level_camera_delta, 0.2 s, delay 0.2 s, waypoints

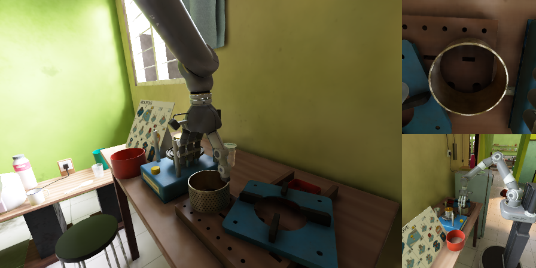R -4 235 488, 0 100 0, -60 0 80, 144, tips 0 -85 176, 30 83 179, 0 83 178, -30 83 178. Base. Camera 400, -2 28 96, 100 7 0

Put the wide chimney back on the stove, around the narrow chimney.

R501506501500500500499t500500500i500500500m500500500r500500500 B500500500
